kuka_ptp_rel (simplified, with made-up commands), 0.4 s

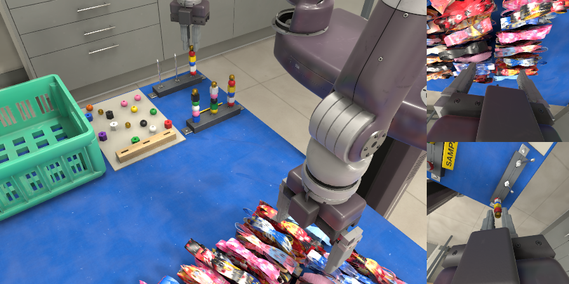R joints 60 10 36 114 1 20 -100, 209 -440 119, 0 0 -100, 65 -76 0, 19. L joints -2 18 30 113 0 20 2, 373 179 107, 0 0 -100, 0 -100 0, 94. Torso joints 769. Base. Camera 650 329 566, -41 -61 -68, -83 56 0

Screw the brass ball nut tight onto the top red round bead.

R: PTP_REL {A1 0.01, A2 0.14, A3 0.00, A4 -0.38, A5 0.01, A6 0.66, A7 -46.19}
